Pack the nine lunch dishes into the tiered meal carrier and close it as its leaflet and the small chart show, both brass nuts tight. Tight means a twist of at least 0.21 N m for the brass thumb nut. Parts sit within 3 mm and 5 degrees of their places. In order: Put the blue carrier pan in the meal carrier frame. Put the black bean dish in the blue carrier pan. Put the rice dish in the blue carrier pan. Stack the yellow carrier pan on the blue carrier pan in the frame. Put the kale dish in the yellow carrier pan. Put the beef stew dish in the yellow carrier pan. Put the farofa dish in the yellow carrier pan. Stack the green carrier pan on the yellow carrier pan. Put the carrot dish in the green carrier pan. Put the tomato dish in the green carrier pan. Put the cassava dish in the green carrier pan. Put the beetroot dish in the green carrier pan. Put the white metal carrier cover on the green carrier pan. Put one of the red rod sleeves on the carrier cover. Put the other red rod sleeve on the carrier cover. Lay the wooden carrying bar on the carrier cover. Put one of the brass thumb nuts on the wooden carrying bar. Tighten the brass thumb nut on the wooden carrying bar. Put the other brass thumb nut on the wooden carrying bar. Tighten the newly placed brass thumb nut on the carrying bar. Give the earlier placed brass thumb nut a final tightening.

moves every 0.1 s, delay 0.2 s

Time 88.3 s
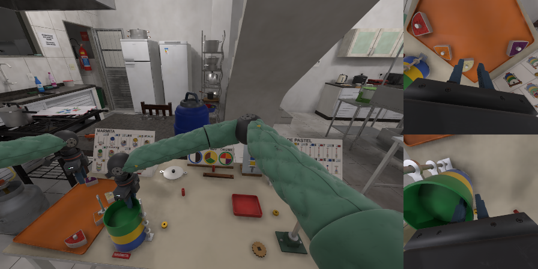C528 R428651362500600500510500599022e551565375 L362640386500600500459500591032e322560268

R501465499e497483499 L518516483501518497500
R502460502500502500520 L525523477501525495500e499512498
R504462508500505500500 L531528472500531494500
R508475519500510500500 L532528472500532494500
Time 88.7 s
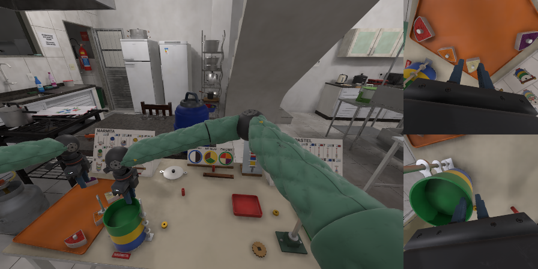C528 R428639363500600500511500599022e552556375 L368645381504600501480500598032e320562264

R513495532500517500500 L530529474500529495500
R515507544500523500500 L524524479499523496500
R518516550500526500500 L516518486499515497500
R519519551500528500500 L508511492500508498500
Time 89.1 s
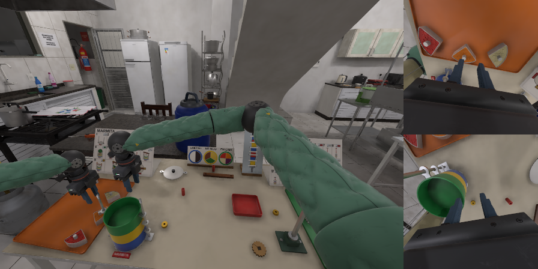C528 R432632374500600500531500595042e557555376 L381659370511599497526500597032e319569263

R519519551501528500500 L504506496500504499500
R518519551501527500500 Le504502509
R519521552501528500500 L501499499
R519523552501528500500
